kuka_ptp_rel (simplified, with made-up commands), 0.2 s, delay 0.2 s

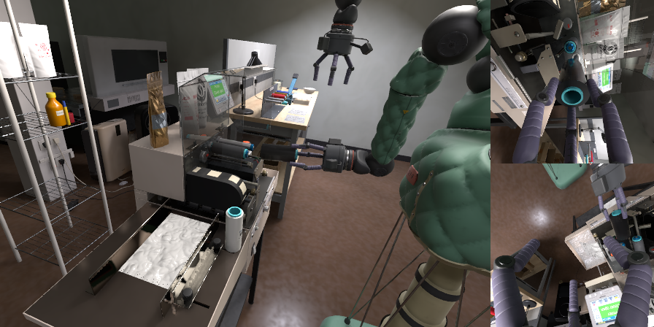R joints -11 6 25 96 -23 59 24, 471 -154 1301, 0 0 -100, 0 100 0, 102. L joints -17 31 85 67 18 -87 -93, 531 -2 1090, 99 -2 -10, 10 27 96, 51. Torso joints 463. Camera 484 745 1394, 24 -87 -43, -95 -31 8

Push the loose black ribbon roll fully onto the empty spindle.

R: GRIP(102.0)
L: PTP_REL {A1 -0.09, A2 -0.06, A3 -0.02, A4 -0.01, A5 0.09, A6 0.09, A7 -0.03}
L: GRIP(41.4)
